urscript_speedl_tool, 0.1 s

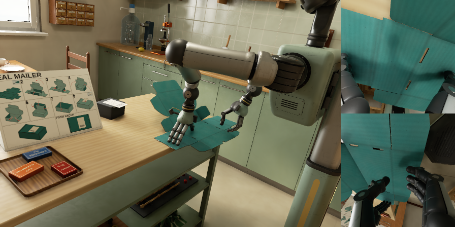R 358 507 1255, -42 91 -2, 75 33 -57, 37, tips 0 -28 145, 23 27 147, 0 27 147, -23 27 147. L 130 561 1170, -2 100 -1, 50 2 87, 126, tips 0 103 125, 23 -102 129, 0 -101 129, -23 -102 128. Base. Camera 1380, 4 35 93, 99 -12 0

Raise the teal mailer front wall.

speedl(in_tool([-0.004, 0.013, -0.001, 0.00, 0.00, 0.00]), a=5) # right
rq_move(144) # right
set_thumb([0.000, -0.035, 0.000]) # right
set_index([0.000, 0.035, 0.000]) # right
set_middle([0.000, 0.038, 0.000]) # right
set_ring([0.000, 0.035, 0.000]) # right
speedl(in_tool([0.001, -0.004, 0.001, 0.00, 0.00, 0.00]), a=5) # left
rq_move(0) # left
set_thumb([0.000, 0.000, 0.000]) # left
set_index([0.000, 0.000, 0.000]) # left
set_middle([0.000, 0.000, 0.000]) # left
set_ring([0.000, 0.000, 0.000]) # left
set_base([0.000, 0.000, 0.00])
